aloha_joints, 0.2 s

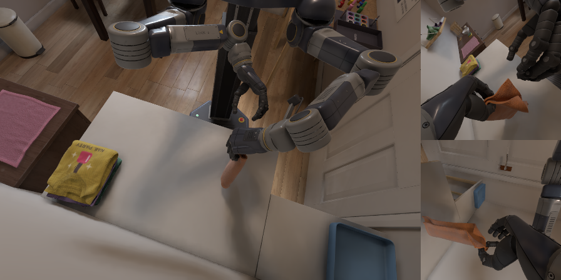R joints 18 107 -84 131 40 -85 25, 412 10 1096, 83 -24 -50, 27 96 0, 49, tips 15 15 124, 21 79 126, 4 79 125, -13 80 121, -27 82 109. L joints 15 107 -93 57 134 -82 -64, 524 6 1069, 3 10 -99, 27 96 11, 1, tips 13 -42 122, 21 -57 125, 4 -58 125, -13 -52 122, -27 -54 109. Torso joints 548. Base. Camera 753 -114 1615, -41 4 -91, -7 99 7
[0.269, 1.873, -1.626, 0.999, 2.334, -1.438, -1.116, 0.01, 0.013, -0.042, 0.122, 0.021, -0.057, 0.125, 0.004, -0.058, 0.125, -0.013, -0.052, 0.122, -0.027, -0.054, 0.109, 0.313, 1.874, -1.474, 2.293, 0.691, -1.490, 0.437, 0.51, 0.015, 0.015, 0.124, 0.021, 0.079, 0.126, 0.004, 0.079, 0.125, -0.013, 0.080, 0.121, -0.027, 0.082, 0.109, 0.548, 0.000, 0.000, 0.000]

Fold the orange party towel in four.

[0.270, 1.873, -1.625, 0.999, 2.334, -1.438, -1.116, 0.00, 0.017, -0.053, 0.118, 0.021, -0.049, 0.122, 0.004, -0.053, 0.123, -0.013, -0.052, 0.122, -0.027, -0.053, 0.109, 0.312, 1.874, -1.474, 2.292, 0.691, -1.490, 0.437, 0.52, 0.015, 0.016, 0.124, 0.021, 0.079, 0.126, 0.004, 0.078, 0.125, -0.013, 0.079, 0.122, -0.027, 0.082, 0.109, 0.548, 0.000, 0.000, 0.000]
